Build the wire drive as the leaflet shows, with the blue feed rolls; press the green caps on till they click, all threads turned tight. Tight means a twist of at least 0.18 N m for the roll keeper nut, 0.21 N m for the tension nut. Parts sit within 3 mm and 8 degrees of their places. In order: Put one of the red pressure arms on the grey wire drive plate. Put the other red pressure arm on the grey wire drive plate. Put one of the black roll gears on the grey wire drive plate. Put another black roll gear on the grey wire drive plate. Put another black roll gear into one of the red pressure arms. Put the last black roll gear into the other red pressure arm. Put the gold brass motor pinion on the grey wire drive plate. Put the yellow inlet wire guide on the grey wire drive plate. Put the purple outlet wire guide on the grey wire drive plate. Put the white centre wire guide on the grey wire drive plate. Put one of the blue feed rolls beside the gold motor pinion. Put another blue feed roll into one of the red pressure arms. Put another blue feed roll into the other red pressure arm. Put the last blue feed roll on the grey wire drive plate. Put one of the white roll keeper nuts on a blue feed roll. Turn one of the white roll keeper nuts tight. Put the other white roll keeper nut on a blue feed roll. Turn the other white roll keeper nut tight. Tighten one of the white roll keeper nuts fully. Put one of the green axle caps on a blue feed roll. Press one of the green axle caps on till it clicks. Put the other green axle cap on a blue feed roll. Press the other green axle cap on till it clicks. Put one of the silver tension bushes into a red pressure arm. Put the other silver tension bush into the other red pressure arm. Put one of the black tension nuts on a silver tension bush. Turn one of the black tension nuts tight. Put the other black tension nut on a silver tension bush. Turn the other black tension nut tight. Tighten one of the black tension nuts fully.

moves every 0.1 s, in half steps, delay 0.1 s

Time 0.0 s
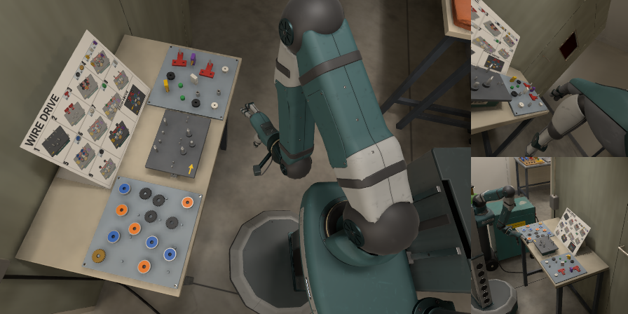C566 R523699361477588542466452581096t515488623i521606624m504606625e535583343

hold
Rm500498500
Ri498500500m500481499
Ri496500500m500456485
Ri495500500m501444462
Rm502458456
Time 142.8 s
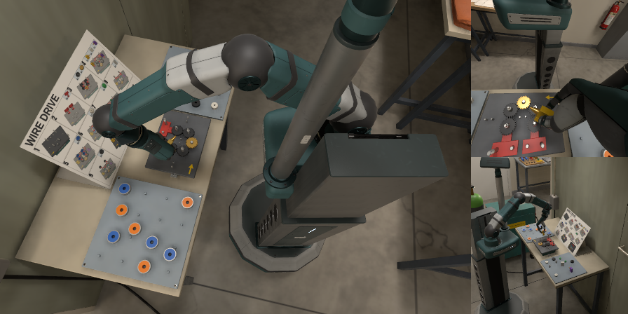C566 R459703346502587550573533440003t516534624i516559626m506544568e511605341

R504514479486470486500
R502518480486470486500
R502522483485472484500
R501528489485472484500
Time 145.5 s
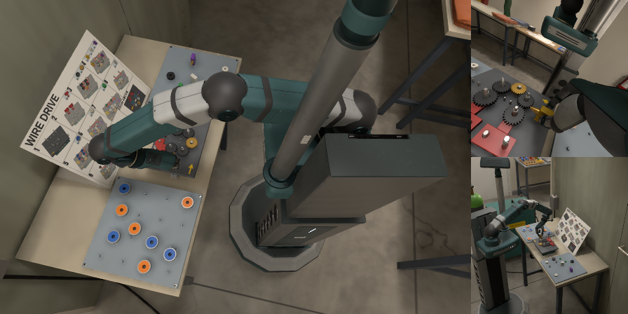C566 R460718338510596528597496477003t516534624i516559626m506544568e502624336

hold
hold
hold
Rt500503500
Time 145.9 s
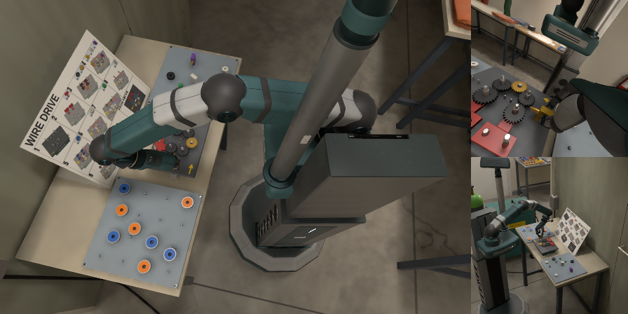C566 R460719338510596528597496477003t516534624i516559626m506544568e502625336

R500500500t500501500i500498500
Rt500499500i500501500
Rt500497500i500503500
Rt500496500i500505500
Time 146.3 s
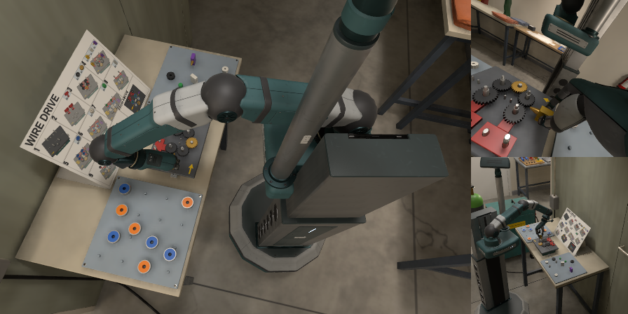C566 R460719338510596528597497477004t516533625i516560626m506544568e502625336

hold
Rt500499500
Rm500500502
Ri499501499m500499503
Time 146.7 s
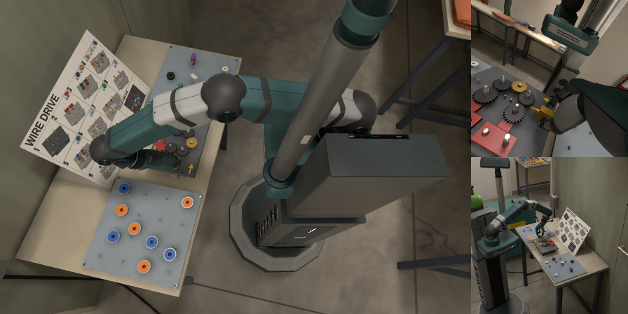C566 R460719338510596528597497477010t515529625i516564626m506544568e502625336

Ri499500499m500499504
Rm500499503
Rm500500502
Rm500501502
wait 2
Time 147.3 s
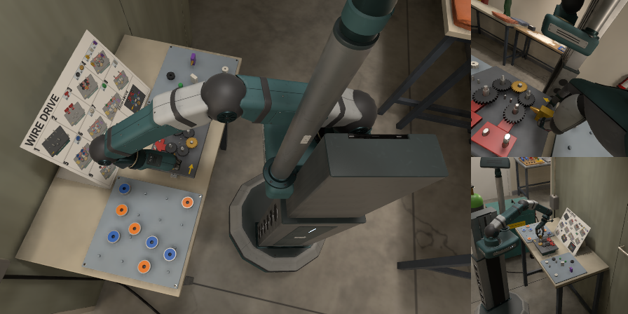C566 R460719338510596528597497477009t515530625i515564625m506543573e502625336

R501478502t500497500i500503500
R502460503501502502500
R505460516507512509500
R506470531512524516500
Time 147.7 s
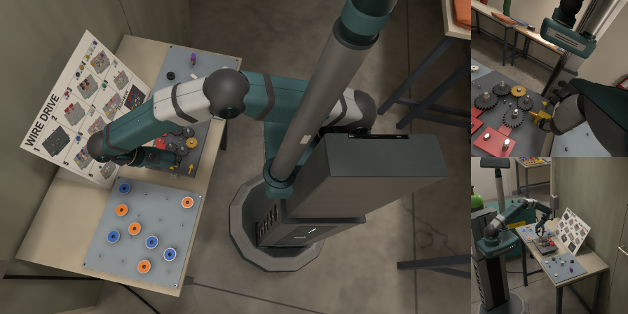C566 R460714339509595528597498475013t515527625i515567625m506544574e503622337

R507480541514528517500
R506488543512528516500
R506492543512530516500
R505496542514530517500
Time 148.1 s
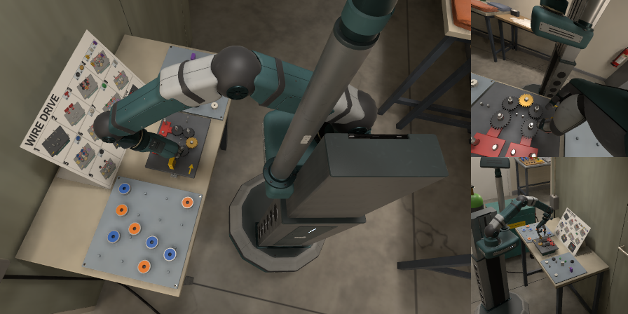C566 R461710348504593537589514456014t515527625i515567625m506544574e507612342

R505498542512530516500
R506498543512530516500
R506500543511530517500
R508500542510530515500
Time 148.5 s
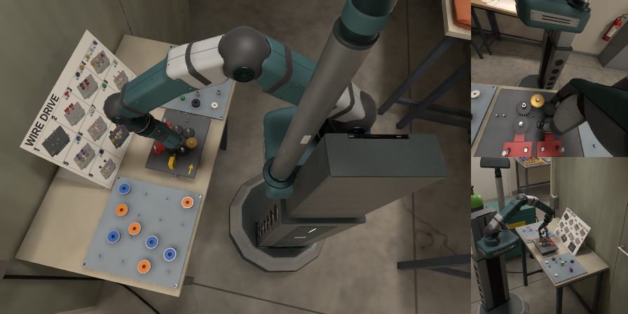C566 R462710358502589545574529439014t515527625i515567625m506544574e510606347

R505500542511530514500
R504502540510532515500
R505502542510532515500
R505502542508532514500
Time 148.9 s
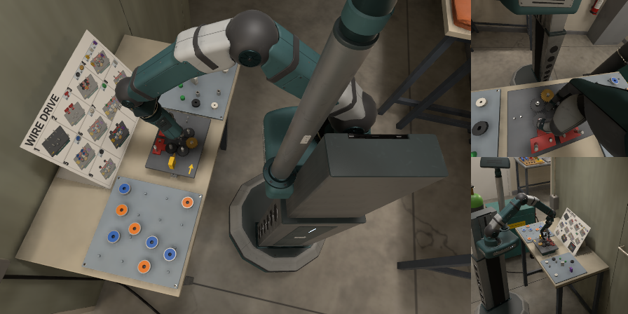C566 R463710368503586551553542426014t515527625i515567625m506544574e514601353

R505502542508532514500
R504504540508532514500
R502502542508532514500
R504502543507530515500
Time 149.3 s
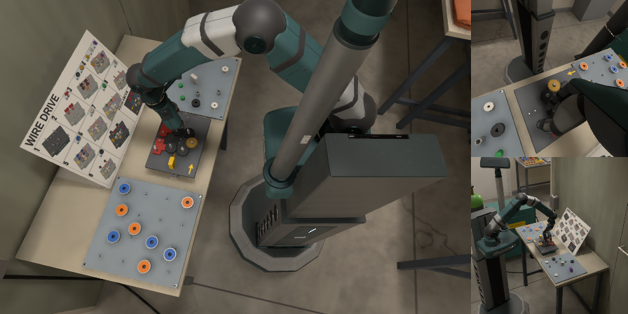C566 R464711376507583555532550420014t515527625i515567625m506544574e517598358

R505504542507530515500
R504504540507532515500
R502504542507534515500
R505504542506532513500
